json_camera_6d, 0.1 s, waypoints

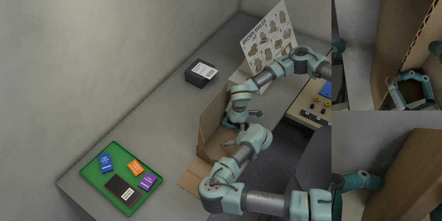R 322 81 1459, 8 63 77, -62 64 -45, 7, tips 0 -14 130, 5 7 126, -8 8 125. L 320 143 1354, -3 21 98, -100 5 -4, 142, tips 0 75 147, 64 -37 146, -81 -47 139. Base. Camera 1208, -8 -63 -77
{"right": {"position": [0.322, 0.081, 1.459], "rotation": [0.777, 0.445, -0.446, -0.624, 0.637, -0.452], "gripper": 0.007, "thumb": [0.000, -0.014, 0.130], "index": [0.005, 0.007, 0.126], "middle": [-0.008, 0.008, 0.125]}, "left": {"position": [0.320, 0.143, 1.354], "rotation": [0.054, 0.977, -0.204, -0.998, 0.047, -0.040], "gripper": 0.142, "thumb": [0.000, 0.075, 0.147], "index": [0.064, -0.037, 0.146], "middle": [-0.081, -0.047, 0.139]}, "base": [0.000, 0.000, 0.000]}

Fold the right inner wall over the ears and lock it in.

{"right": {"position": [0.321, 0.083, 1.461], "rotation": [0.779, 0.443, -0.444, -0.623, 0.629, -0.464], "gripper": 0.000, "thumb": [0.000, -0.011, 0.128], "index": [0.003, 0.005, 0.125], "middle": [-0.006, 0.006, 0.124]}, "left": {"position": [0.320, 0.163, 1.368], "rotation": [0.029, 0.945, -0.325, -0.998, 0.008, -0.068], "gripper": 0.130, "thumb": [0.000, 0.075, 0.147], "index": [0.065, -0.038, 0.146], "middle": [-0.019, -0.027, 0.147]}, "base": [0.001, 0.000, 0.000]}
